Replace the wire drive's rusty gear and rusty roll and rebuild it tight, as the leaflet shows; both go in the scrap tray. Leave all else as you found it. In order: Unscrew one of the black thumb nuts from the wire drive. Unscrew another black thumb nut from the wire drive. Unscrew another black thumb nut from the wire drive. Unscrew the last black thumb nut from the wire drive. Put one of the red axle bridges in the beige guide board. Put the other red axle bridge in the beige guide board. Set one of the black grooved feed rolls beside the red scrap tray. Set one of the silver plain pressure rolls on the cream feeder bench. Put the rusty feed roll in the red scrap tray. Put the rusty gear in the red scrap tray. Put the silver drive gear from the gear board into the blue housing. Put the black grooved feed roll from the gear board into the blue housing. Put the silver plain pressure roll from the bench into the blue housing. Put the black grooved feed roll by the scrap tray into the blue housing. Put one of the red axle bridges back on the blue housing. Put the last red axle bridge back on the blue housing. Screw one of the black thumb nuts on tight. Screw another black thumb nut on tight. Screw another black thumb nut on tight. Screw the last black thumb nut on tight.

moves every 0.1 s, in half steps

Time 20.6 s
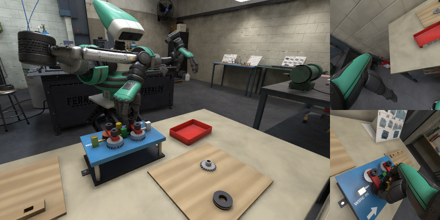C521 R470563381501600501444502417017t515524624i516570626m506543574r490540566l478540559e402505385 L533534503500600500417500555096t515512623i521394624m504394625r487393622l472396602e521523594

R500498502500606504500e570470512
R500496500498570502500
R500498500500528502500
R498500500
hold
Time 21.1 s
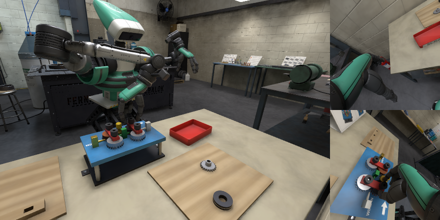C521 R470563381500600501410501456017t515524624i516570626m506543574r490540566l478540559e411502386 L533534503500600500417500556096t515512623i521394624m504394625r487393622l472396602e521523594

Rt500502500i499497500
Rt500505500i500494500
Ri500494500
Rt500504500i500493500
Rt500504500i500498499
